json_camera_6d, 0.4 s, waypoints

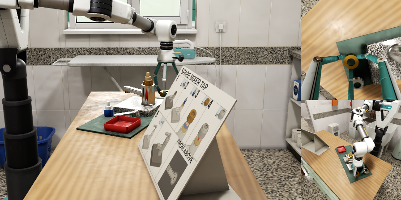R 71 -32 1758, -1 96 27, -94 9 -34, 43, tips 0 -27 199, 24 14 199, -25 15 199. Camera 484, 0 -96 -27
{"arm": {"position": [0.071, -0.032, 1.758], "rotation": [0.353, 0.250, -0.902, -0.936, 0.089, -0.342], "gripper": 0.043, "thumb": [0.000, -0.027, 0.199], "index": [0.024, 0.014, 0.199], "middle": [-0.025, 0.015, 0.199]}}

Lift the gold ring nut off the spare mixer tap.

{"arm": {"position": [0.072, -0.011, 1.765], "rotation": [0.351, 0.247, -0.903, -0.936, 0.099, -0.337], "gripper": 0.028, "thumb": [0.000, -0.007, 0.193], "index": [-0.001, -0.001, 0.189], "middle": [0.002, -0.001, 0.190]}}
